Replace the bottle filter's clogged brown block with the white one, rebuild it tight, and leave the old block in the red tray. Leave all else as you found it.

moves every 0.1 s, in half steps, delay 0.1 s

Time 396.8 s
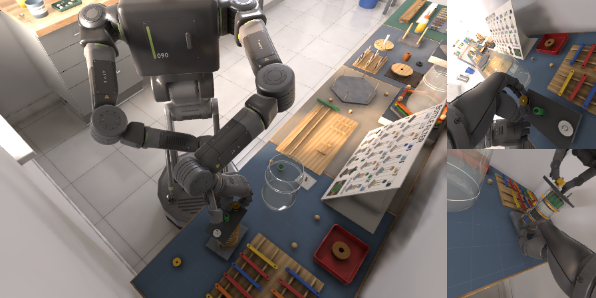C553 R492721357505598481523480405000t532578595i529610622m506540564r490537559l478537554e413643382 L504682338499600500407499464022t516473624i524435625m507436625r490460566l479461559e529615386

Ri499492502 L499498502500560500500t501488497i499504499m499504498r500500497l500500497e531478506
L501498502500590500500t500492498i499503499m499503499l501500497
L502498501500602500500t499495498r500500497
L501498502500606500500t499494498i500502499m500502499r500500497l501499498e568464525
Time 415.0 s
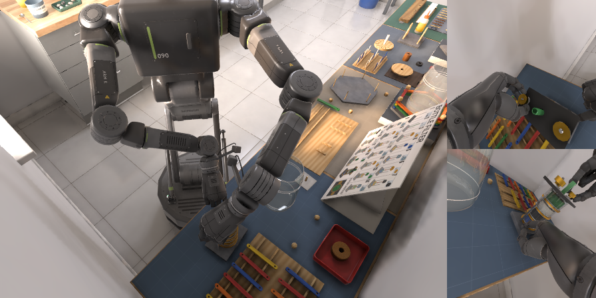C553 R492721357505598481523480405000t532578595i529610621m506540564r490537559l478537554e413644382 L491681319501600500584499555025t515472624i524432625m505433625r489457556l478458551e551625396

L496496501499422502500e527482514
L498498501499422502500t500501500m501499500r500502502l500501501
Ri499490503 L498498501500422500500t500501500m501499500r500501504l501502505
L498498501500418500500r501503505l500501504
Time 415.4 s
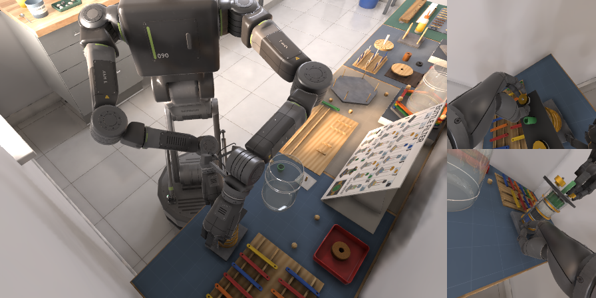C553 R492721357505598481523480405000t532578595i529610621m506540564r490537559l478537554e413644382 L491681319500600500545500589027t515474624i524431625m505432625r490459558l478459552e555621397

L496496499498412499500t500501500m501499500r500501507l500501503
L498496499498402499500l500500502
L498496499500392500500e438508469
L498498499500384500500r500500502l501500502
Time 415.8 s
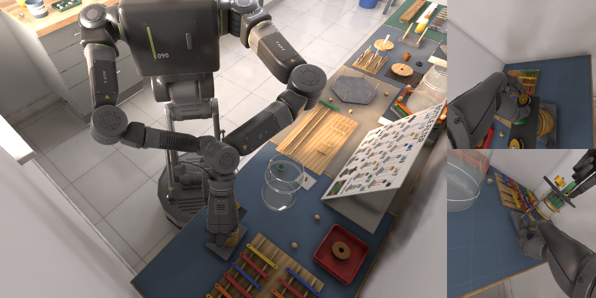C553 R492721357505598481523480405000t532578595i529610621m506540564r490537559l478537554e413644382 L491681319499600500481500598029t515475624i524431625m506431625r490460565l478460556e548623393

L498498499500382500500e401508461
L498498501501382498500l500500502
L498496501501380498500l500500502
L497498503502404499500
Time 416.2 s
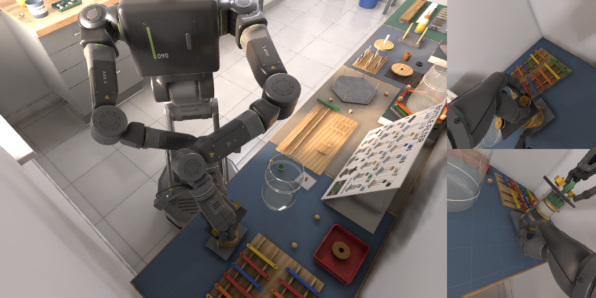C553 R492721357505598481523480405000t532578595i529610621m506540564r490537559l478537554e413644382 L491681318500600499416500554029t515475624i524431625m506431625r490460566l478460558e527625387

L499500504502448501500
L501500504l501501501
Ri499491503 L501500504500498500500
hold
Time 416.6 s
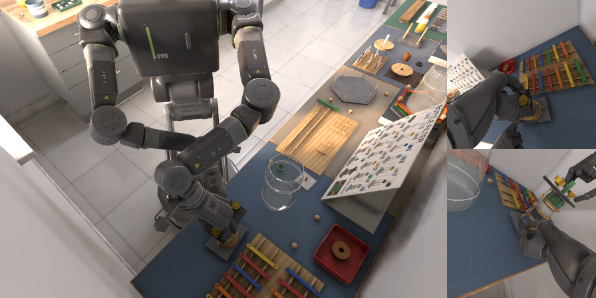C553 R492721357505598481523480405000t532578595i529610621m506540564r490537559l478537554e413644382 L491681319500600499406500534029t515475624i524431625m506431625r490460566l479461560e520626386

hold
Lt500498500i500502500m500503500
L500498500500502500500t500496500i500504500m500505500
Lm500505500
L502498501500510500500t500497500i500504500m500504500
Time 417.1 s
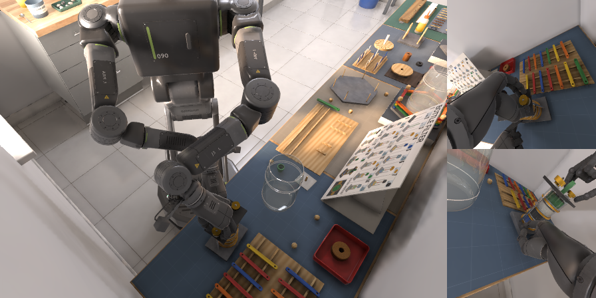C553 R492721357505598481523480405000t532578595i529610621m506540564r490537559l478537554e413644382 L491681319500600500406500534024t515473624i524434625m506434625r490460566l479461560e520626386

L499498502500546500500t500499500i500499500m500501500e548490505
L501498502500586500500t500494498i500502499m500502498r500499499l500499499
L501498502500608500500t501489497i499503499m500504498r500500497l500500497
L501498502500614500500t500492498l501500497e604488530
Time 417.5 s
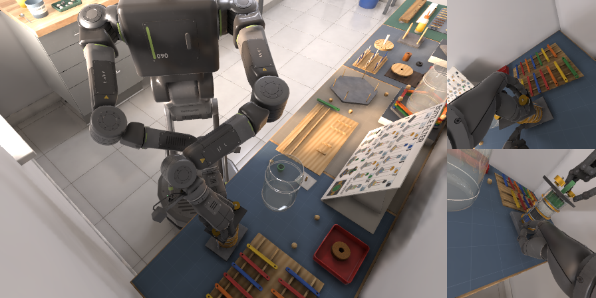C553 R492721357505598481523480405000t532578595i529610621m506540564r490537559l478537554e413644382 L491681319500600500426500567021t516471624i524435625m506436625r490460566l479461559e534624389

L499498502500614500500t499491498r500500497l501500497
Ri499491503 L499498502500612500500t499490497i500504499m500505498r500500497l501499497
L499498502500606500500t499489497i500506499m500506498e568488533
L499498502499600502500t500487496i499507498m500507497r500500497l500500498e549480524
